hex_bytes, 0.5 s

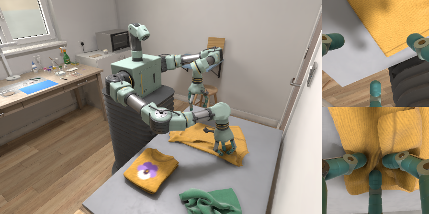R 310 684 720, 20 98 -7, 89 -15 44, 20, tips 0 -22 144, 16 10 143, -12 7 143. L 197 570 1007, 0 100 0, -57 0 -82, 88, tips 0 52 146, 45 -26 147, -45 -26 146. Base. Camera 1483, -1 50 87, 100 2 0

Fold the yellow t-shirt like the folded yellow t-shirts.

7FE85F80B81E7E67F88CA8006B58479338AE8476B68BF8578008008008008008005FA800800800800800800800800800800800800
